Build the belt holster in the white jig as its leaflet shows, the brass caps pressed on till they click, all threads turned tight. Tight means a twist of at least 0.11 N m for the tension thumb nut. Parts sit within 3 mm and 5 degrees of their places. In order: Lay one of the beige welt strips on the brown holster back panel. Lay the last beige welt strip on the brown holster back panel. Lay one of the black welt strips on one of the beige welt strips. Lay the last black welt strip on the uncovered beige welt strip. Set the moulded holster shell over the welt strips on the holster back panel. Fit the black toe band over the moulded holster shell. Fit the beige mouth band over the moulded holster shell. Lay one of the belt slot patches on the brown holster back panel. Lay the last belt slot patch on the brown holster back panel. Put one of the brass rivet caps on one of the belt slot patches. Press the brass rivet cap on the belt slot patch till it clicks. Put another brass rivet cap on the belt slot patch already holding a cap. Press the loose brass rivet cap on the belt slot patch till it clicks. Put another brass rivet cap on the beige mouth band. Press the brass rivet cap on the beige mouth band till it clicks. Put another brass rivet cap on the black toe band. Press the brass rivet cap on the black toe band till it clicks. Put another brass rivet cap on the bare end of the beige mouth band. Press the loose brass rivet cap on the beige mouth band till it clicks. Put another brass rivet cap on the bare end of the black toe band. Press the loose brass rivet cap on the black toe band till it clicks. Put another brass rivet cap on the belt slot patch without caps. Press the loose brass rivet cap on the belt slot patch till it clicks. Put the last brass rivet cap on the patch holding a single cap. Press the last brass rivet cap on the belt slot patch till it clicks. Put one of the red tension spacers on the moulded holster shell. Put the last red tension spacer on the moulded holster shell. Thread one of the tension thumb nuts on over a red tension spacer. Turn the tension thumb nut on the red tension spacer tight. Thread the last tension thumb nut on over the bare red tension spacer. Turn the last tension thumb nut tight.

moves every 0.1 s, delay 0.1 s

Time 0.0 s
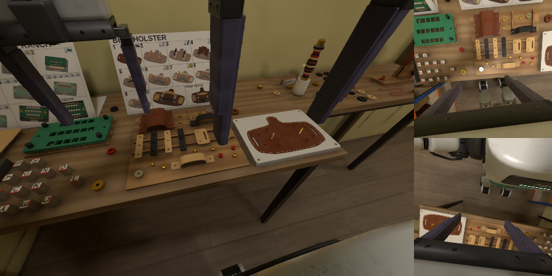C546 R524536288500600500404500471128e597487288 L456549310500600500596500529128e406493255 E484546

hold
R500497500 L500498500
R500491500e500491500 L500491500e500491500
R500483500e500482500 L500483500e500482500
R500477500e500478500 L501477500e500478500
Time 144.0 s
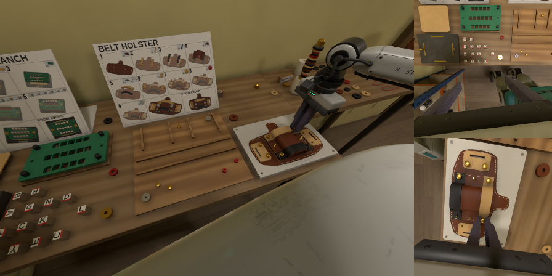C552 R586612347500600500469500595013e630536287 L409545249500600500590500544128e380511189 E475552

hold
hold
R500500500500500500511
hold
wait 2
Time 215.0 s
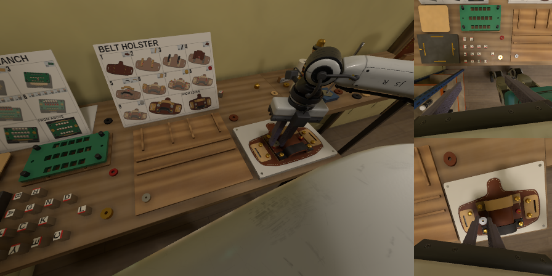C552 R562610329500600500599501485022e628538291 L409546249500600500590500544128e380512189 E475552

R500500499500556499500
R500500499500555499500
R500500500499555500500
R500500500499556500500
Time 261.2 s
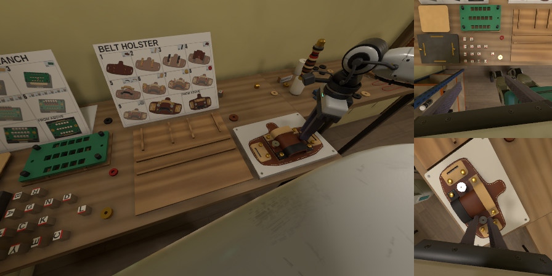C552 R589609337500600500527500596028e634533278 L409545249500600500590500544128e380512189 E475552

R500500500500444500500
R500500501500444500500
R500500500500444500500
R500500500500444500500
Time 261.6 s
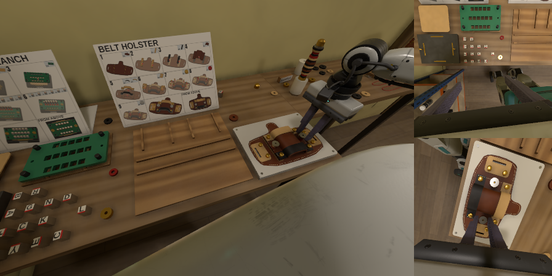C552 R589609337500600500446500584028e634533278 L409546249500600500590500544128e380512189 E475552

R500501500500445500500
R500501500500445500500
R500502500499444500500e500503502
R500503500500448500500
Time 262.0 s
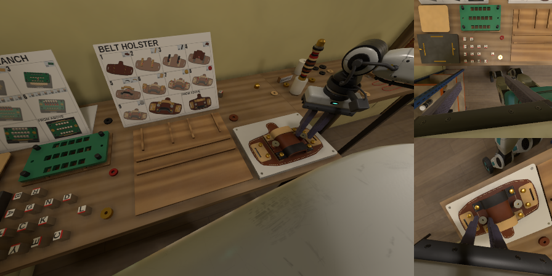C552 R589610337500600500401500516028e634533278 L409546249500600500590500544128e380512189 E475552

R500502500500468500500
R501501499500488499500
hold
hold
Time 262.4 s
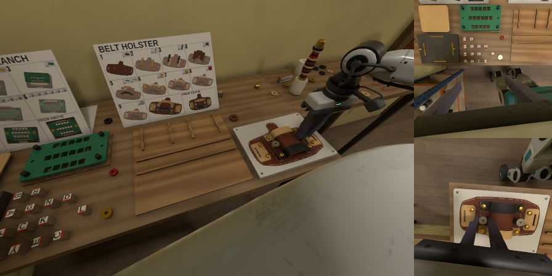C552 R589610338500600500403500476028e634533278 L409546249500600500590500544128e380512189 E475552

R500501500500501500472
hold
hold
hold
R500500500500504500500
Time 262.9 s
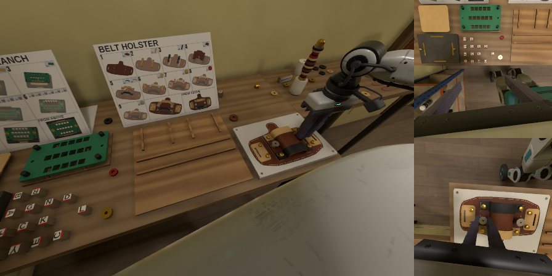C552 R589610338500600500403500477022e634533278 L409546249500600500590500544128e380512189 E475552

R500500500500523500500
R500500500500544500500
R500500500500554500500
R500500500500556500500
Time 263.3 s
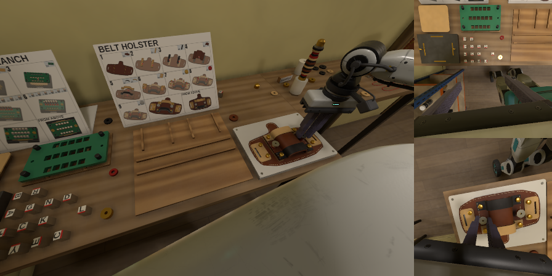C552 R589610337500600500401500511022e634533278 L409546249500600500590500544128e380512189 E475552

R500500500500556500500e501504500
R500500500500556500500
R500500500500556500500
R500500500500556500500
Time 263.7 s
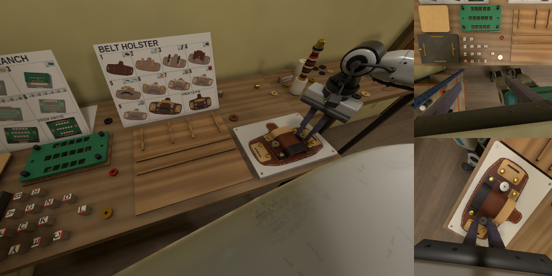C552 R589610337500600500434500575022e634534278 L409546249500600500590500544128e380512189 E475552

R500500500500555500500
R500500500500555500500
R500500500500556500500
R500500500500556500500
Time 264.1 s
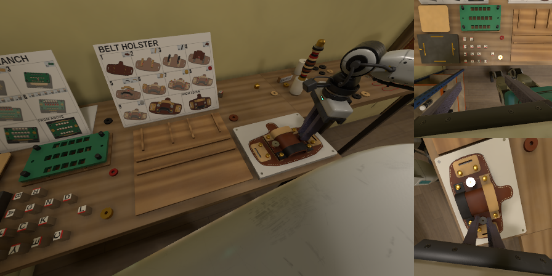C552 R589610337500600500522500597022e634533278 L409546249500600500590500544128e380512189 E475552

R500500500500556500500e501502499
R500500500500556500500
R500500500500556500500
R500500500500556500500
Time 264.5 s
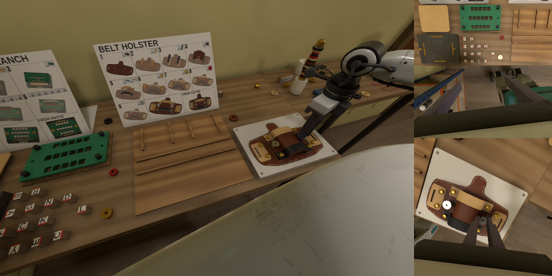C552 R589610337500600500588500547022e634534278 L409546249500600500590500544128e379512189 E475552

R500500500500556500500
R500500500500556500500
R500500500500555500500e500503501
R500500500500555500500
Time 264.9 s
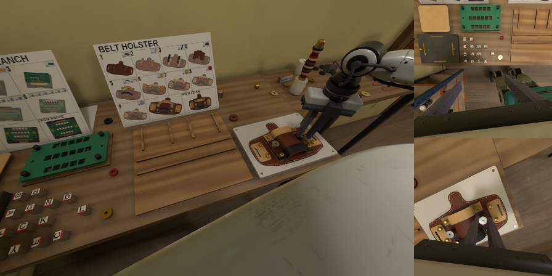C552 R589610337500600500594500465022e634533278 L409546249500600500590500544128e380512189 E475552

R500500500500556500500
R500500500500556500500
R500500500500556500500
R500500500500556500500
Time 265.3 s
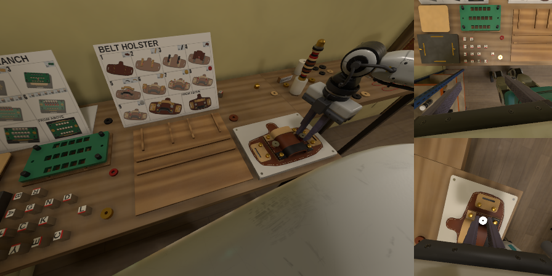C552 R589611337500600500546500411022e634533278 L409546249500600500590500544128e379512189 E475552

R500500500500556500500e500503501
R500500500500552500500
R500500500500532500500
R500500500499511500500
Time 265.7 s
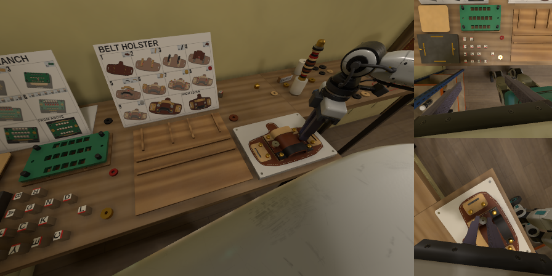C552 R589611337500600500456500410022e634534278 L409546249500600500590500544128e379512189 E475552

hold
R500500500500500500500
hold
R500500500500500500510
R500500500500500500506
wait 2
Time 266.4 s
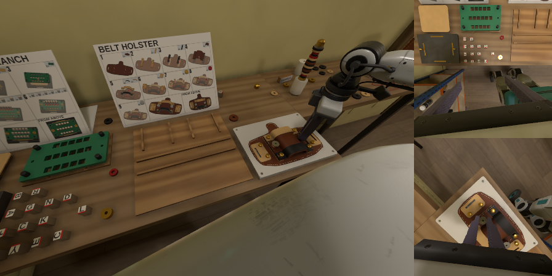C552 R589611337500600500448500415022e634534278 L409546249500600500590500544128e380512189 E475552

hold
hold
R499500499500496500500
R499499499500476500500
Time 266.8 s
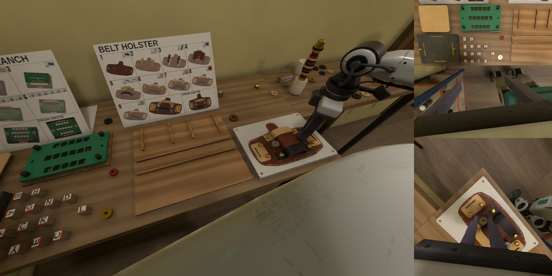C552 R589610338500600500448500415028e634534278 L409546249500600500590500544128e379512189 E475552

R500498499500455500500
R500497500500446500500
R500498500500445500500
R500499500500445500500
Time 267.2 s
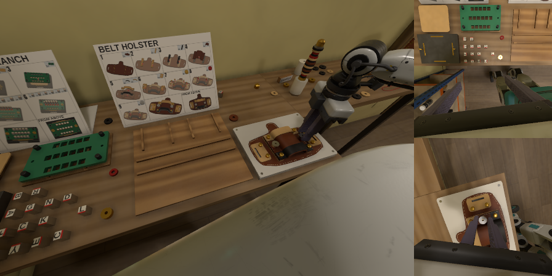C552 R589610337500600500501500400028e634533278 L409546249500600500590500544128e380512189 E475552

R500500500500444500500e500504501
R500500500500444500500
R500500501500444500500
R501500500500444500500
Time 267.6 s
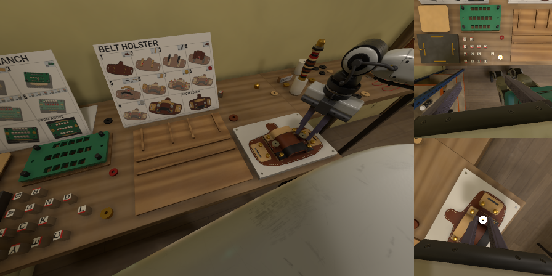C552 R589609337500600500575500434028e634534278 L409546249500600500590500544128e379512189 E475552

R500500500500444500500
R500500500500445500500
R500500500500445500500
R500500500500444500500
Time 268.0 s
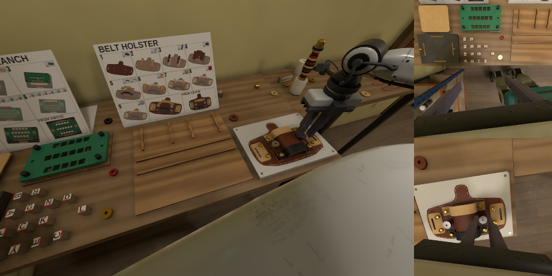C552 R589609337500600500600500502028e634533278 L409546249500600500590500544128e380512189 E475552

R500500500500444500500e500503501
R500500500500444500500
R500500500500444500500
R500500500499444500500
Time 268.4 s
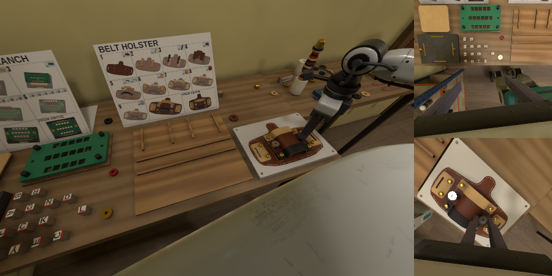C552 R589609337500600500565500576028e634534278 L409546249500600500590500544128e380512189 E475552

R500499500499445500500
R500500500500445500500
R500500500500444500500e501502499
R500500500500444500500
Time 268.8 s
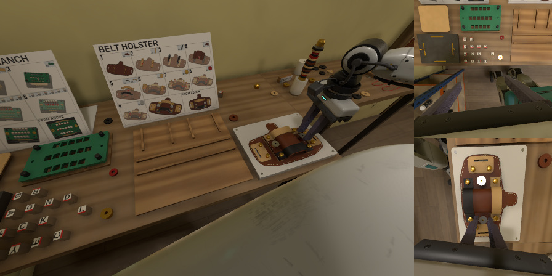C552 R589609337500600500476500597028e634533278 L409546249500600500590500544128e379512189 E475552

R500500500500444500500
R500501500500444500500
R500501500500444500500
R500502500500445500500
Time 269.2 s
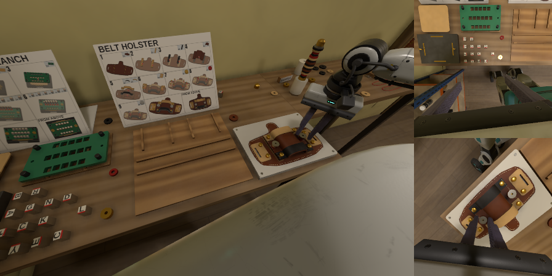C552 R589609337500600500411500546028e634533278 L409546249500600500590500544128e380512189 E475552

R500503500500449500500e500503501
R500502500500468500500
R500501500499488500500
R501501499
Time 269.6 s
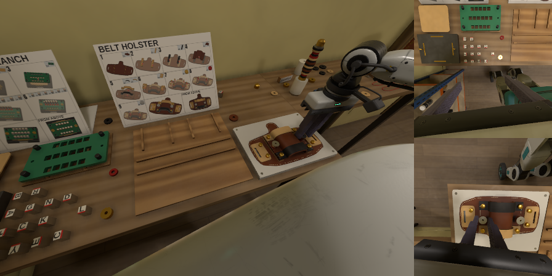C552 R589610338500600500402500479028e634534278 L409546249500600500590500544128e380512189 E475552

hold
hold
R500500500500500500472
hold
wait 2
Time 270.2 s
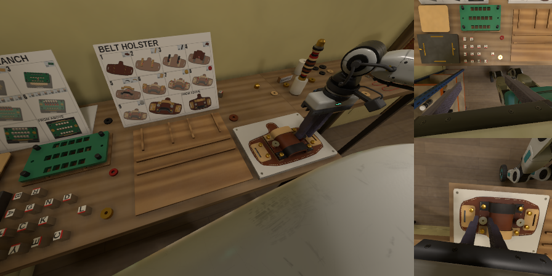C552 R589610337500600499403499476028e634534278 L409546249500600500590500544128e380512189 E475552

hold
hold
R500500500501504499500
R500500500500524499500
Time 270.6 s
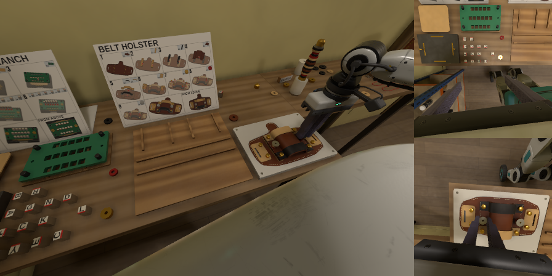C552 R589610337500600500403500477022e634534278 L409546249500600500590500544128e380512189 E475552

R500500500500545500500
R500500500500554500500
R500500500500555500500
R500500500500556500500
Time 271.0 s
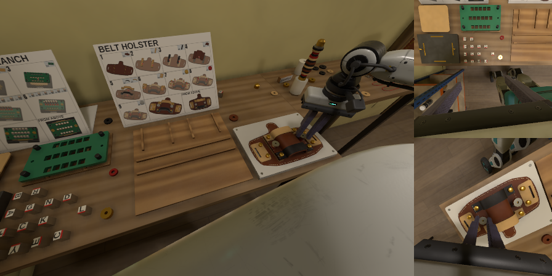C552 R589610337500600500405500532022e634533278 L409546249500600500590500544128e380512189 E475552

R500500500500556500500e500503501
R500500500500556500500
R500500500500556500500
R500500500500556500500
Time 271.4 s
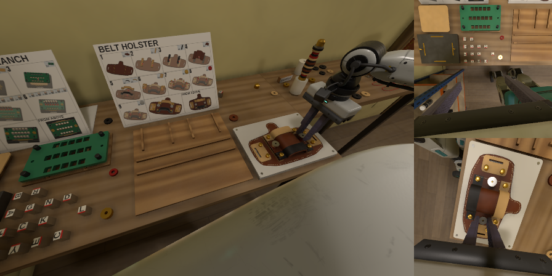C552 R589610337500600500471500596022e634534278 L409546249500600500590500544128e380512189 E475552

R500500500500555500500
R500500500500555500500
R500500500500556500500
R500500500500556500500e500503501
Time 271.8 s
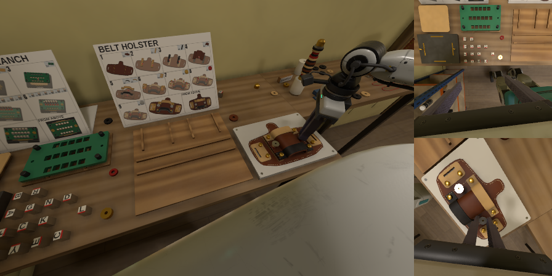C552 R589610337500600500543500590022e634533278 L409546249500600500590500544128e380512189 E475552

R500500499500556500500
R500500499500556500500
R500500499500556500500
R500500499500556500500
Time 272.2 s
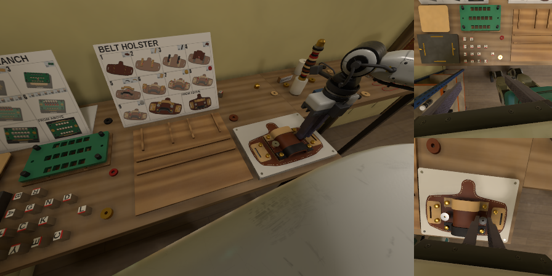C552 R589610337500600500598500517022e634534278 L409546249500600500590500544128e379512189 E475552

R500500499499556500500
R500500499499556500500
R500500499500556500500e500504501
R500500499500555500500
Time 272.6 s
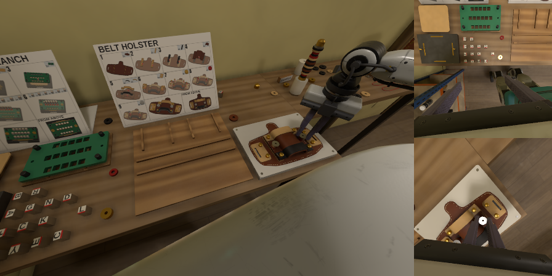C552 R589610337500600500578500438022e634533278 L409546249500600500590500544128e379512189 E475552

R500500499500555500500
R500500499500556500500
R500500500500556500500
R499500500500556500500
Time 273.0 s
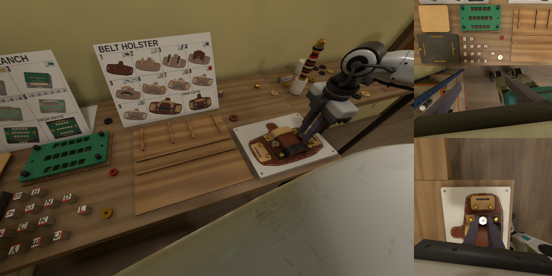C552 R589610337500600500505500400022e634533278 L409546249500600500590500544128e380512189 E475552

R499500500500552500500
R500500500500532500500
R500500500500512500500
hold
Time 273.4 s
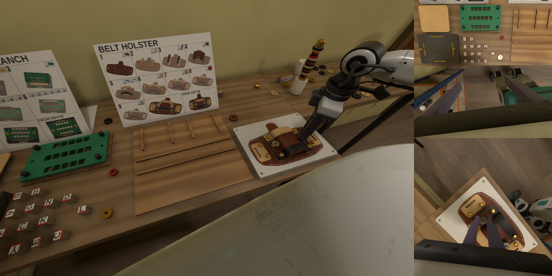C552 R589610337500600500448500415022e634533278 L409546249500600500590500544128e379512189 E475552

hold
R500500500500499500510
R500500500500499500506
hold
hold
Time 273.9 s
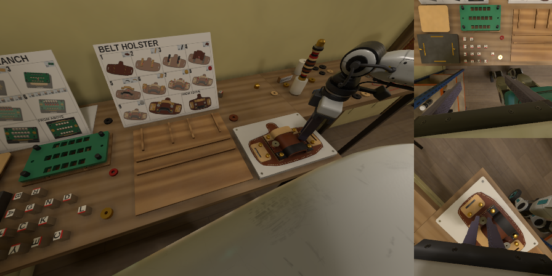C552 R589611337500600500448500415022e634533278 L409546249500600500590500544128e379512189 E475552

hold
hold
R499500499500496500500
R499499499500477500500
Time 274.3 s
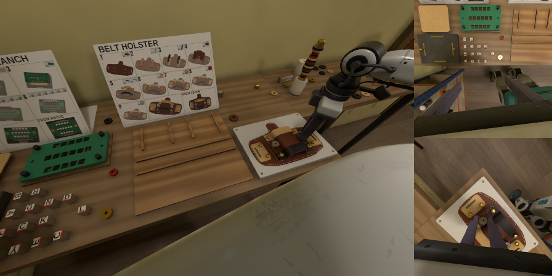C552 R589610338500600500448500415028e634533278 L409546249500600500590500544128e379512189 E475552

R499498499499456500500e500502501
R500497500499446500500
R500498501500444501500
R500499500500444501500
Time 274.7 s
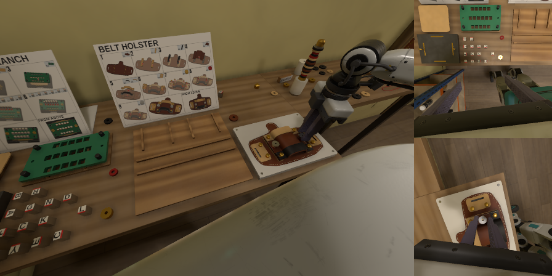C552 R589610337500600500500500400028e634533278 L409546249500600500590500544128e380512189 E475552

R500500500500444500500e501502499
R501500500500444500500
R500500501500444500500
R500500500500445500500
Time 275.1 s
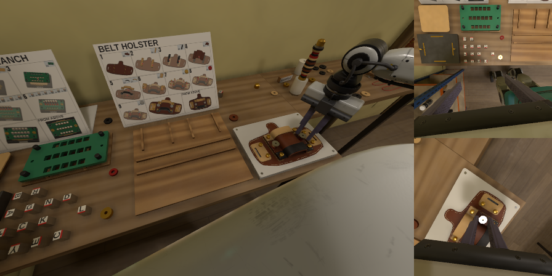C552 R589609337500600500568500427028e634533278 L409545249500600500590500544128e380512189 E475552

R500500500500445500500
R500500500500444500500
R500500500500444501500e501502499
R500500500500444501500
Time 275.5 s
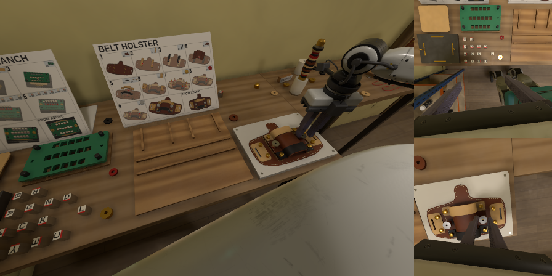C552 R589609337500600500599500512028e634533278 L409545249500600500590500544128e380512189 E475552

R500500501501444500500
R500500500500444500500
R500499500500445500500
R500500500500445500500
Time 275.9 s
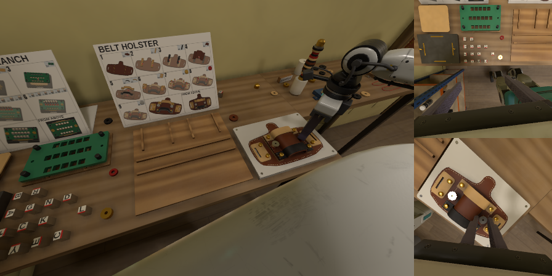C552 R589609337500600500556500583028e634533278 L409546249500600500590500544128e380512189 E475552

R500500500500444500500e500503501
R500500500500444500500
R500500500500444500500
R500500499499444500500
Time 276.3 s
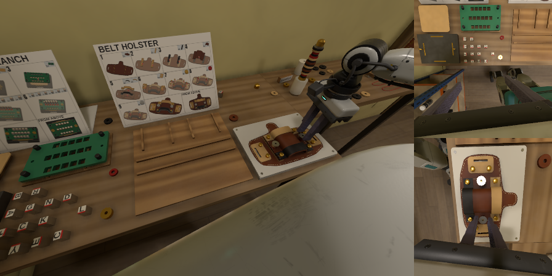C552 R589609338500600500476500597028e634534278 L409546249500600500590500544128e380512189 E475552

R500500500500444500500
R500501500500445500500
R500502500500445500500e500503501
R500502500500444500500
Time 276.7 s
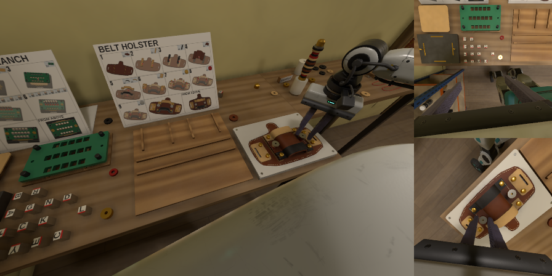C552 R589610337500600500411500546028e634533278 L409546249500600500590500544128e380512189 E475552

R500503500500448500500
R500502500500468500500
R501502499499488500500
hold
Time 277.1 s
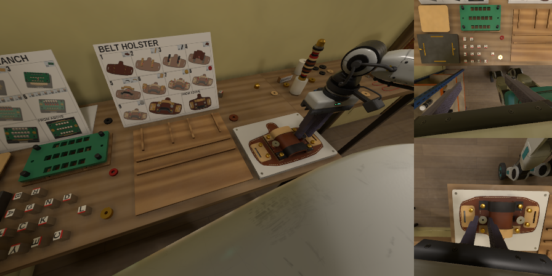C552 R589610338499600500402500479028e634533278 L409546249500600500590500544128e380512189 E475552

R500501499500500499500
R500501499
hold
R500501499500501500472
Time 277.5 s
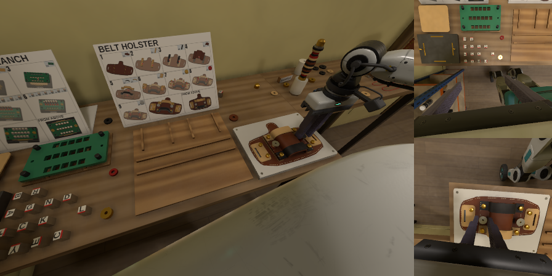C552 R589610338500600500403500477028e634533278 L409546249500600500590500544128e380512189 E475552

hold
hold
hold
R500501500499504500500
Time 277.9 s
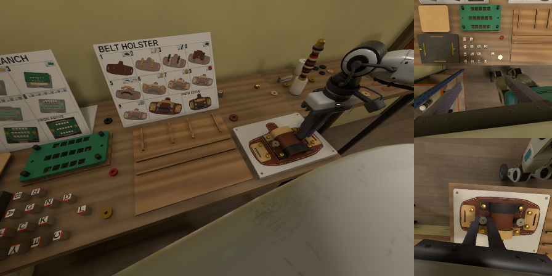C552 R589610337500600500403500477022e634533278 L409546249500600500590500544128e380512189 E475552

R500501500499523500500
R500501500500545500500
R500501500500555500500
R500501500500557500500
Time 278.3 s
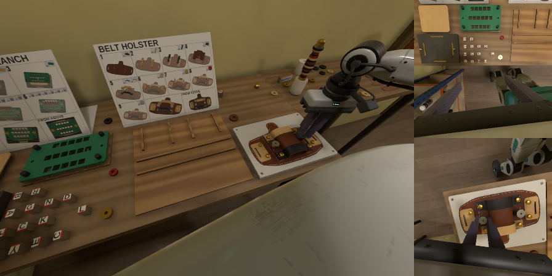C552 R589610337500600500401500511022e634533278 L409546249500600500590500544128e380512189 E475552

R500501500500557500500e500503501
R500501500500557500500
R500501500500557500500
R500501500500557500500
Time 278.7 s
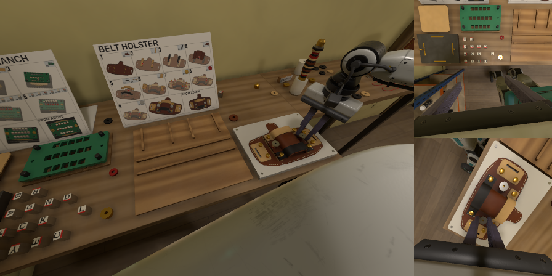C552 R589610337500600500444500583022e634534278 L409546249500600500590500544128e380512189 E475552

R500501500500557500500
R500501500500556500500
R500501500500556500500e500503501
R500501500500557500500
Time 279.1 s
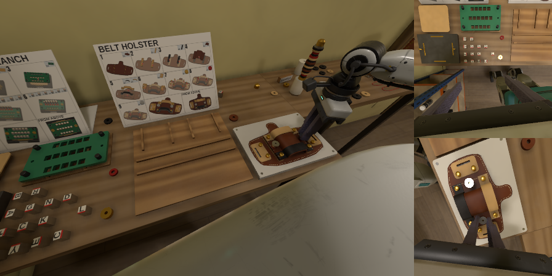C552 R589610337500600500516500599022e634533278 L409546249500600500590500544128e380512189 E475552

R500501500500557500500
R500501499500557500500
R500501499500557500500
R500501499500556500500
